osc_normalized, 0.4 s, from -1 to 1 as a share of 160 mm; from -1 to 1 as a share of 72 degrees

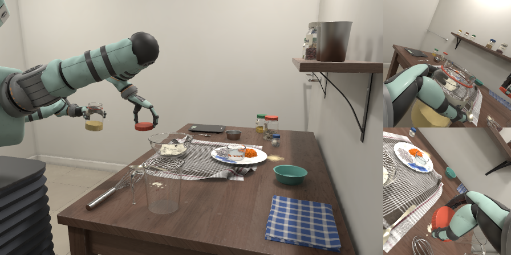R 403 -392 212, 1 2 -100, 8 -100 -2, 55, tips 13 8 105, 17 73 105, 4 77 105. L 553 -78 195, -46 -85 -25, -87 49 -4, 73, tips 11 9 103, 17 -80 105, 3 -74 107. Camera -612 -887 468, 93 28 -24, 29 -96 0

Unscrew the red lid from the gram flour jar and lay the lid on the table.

[-0.142, -0.466, -0.233, -0.005, 0.005, -0.505, 0.01, 0.000, 0.000, 0.000, 0.000, 0.000, 0.000, 0.000, 0.000, 0.000, 0.197, 0.177, 0.114, -0.005, -0.001, 0.035, -0.45, 0.000, 0.000, 0.000, 0.000, 0.000, 0.000, 0.000, 0.000, 0.000]
